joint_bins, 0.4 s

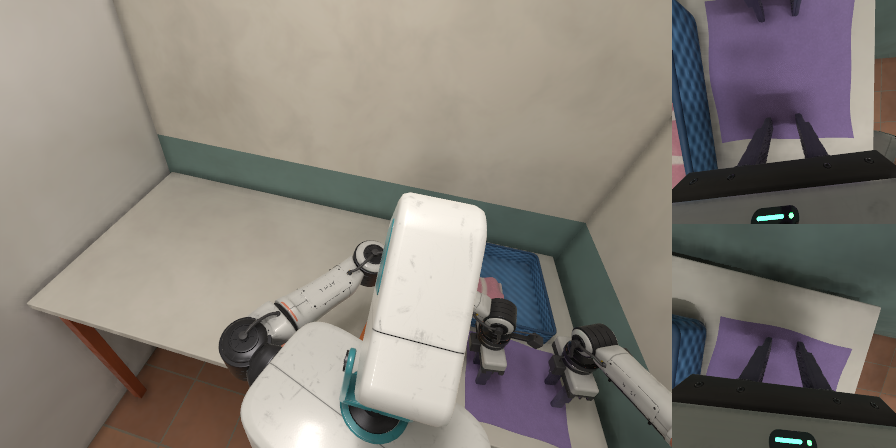R joints 112 53 -123 97 -89 77 108, 493 -359 15, 6 -17 -98, -92 -39 1, 45. L joints 95 -13 -99 68 -84 72 13, 435 -181 15, 6 -17 -98, -92 -39 1, 43. Torso joints 242. Base. Camera -123 -17 887, 63 36 -69, 55 -83 7

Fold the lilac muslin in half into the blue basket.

128 129 129 128 129 128 132 69 128 127 128 127 128 129 123 65 128 128 128 128
